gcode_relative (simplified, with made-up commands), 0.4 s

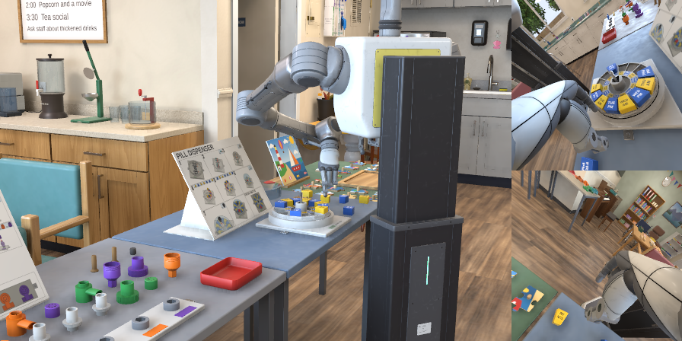R 486 -240 203, 0 0 -100, -72 -69 0, 35, tips 13 15 134, 16 86 135, 7 47 80, -11 43 71. L 388 14 95, 0 2 -100, 91 -42 -1, 36, tips 13 -15 134, 16 -86 136, 6 -47 80, -11 -44 71. Base. Camera -1527 1078 600, 90 -38 -20, -39 -92 0

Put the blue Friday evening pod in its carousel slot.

T2 G91 G1 X-3.0 Y-60.2 Z-2.6 A-0.3 B-0.1 C42.5 S35.7
